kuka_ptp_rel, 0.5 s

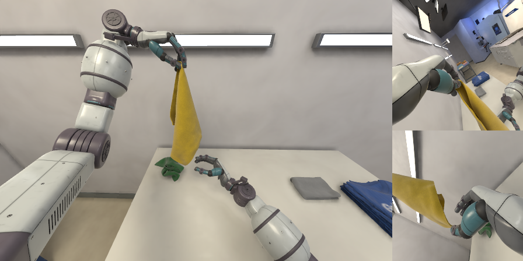R joints 28 29 -28 104 124 -18 5, 671 -13 1036, 5 98 18, 100 -6 5, 42, tips 21 27 153, 30 89 155, 6 89 155. L joints 94 17 -17 71 104 -101 -37, 737 73 1483, -5 -53 -85, 9 84 -53, 0, tips 27 -71 148, 29 -87 154, 7 -49 148. Torso joints 525. Base. Head 0 30. Camera 172 0 1525, 87 0 -50, 0 -100 0

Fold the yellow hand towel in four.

R: PTP_REL {A1 3.43, A2 -1.14, A3 -5.60, A4 0.35, A5 -3.42, A6 5.24, A7 3.14}
R: GRIP(41.8)
L: PTP_REL {A1 0.00, A2 -0.02, A3 -0.02, A4 0.05, A5 -0.02, A6 0.02, A7 0.04}
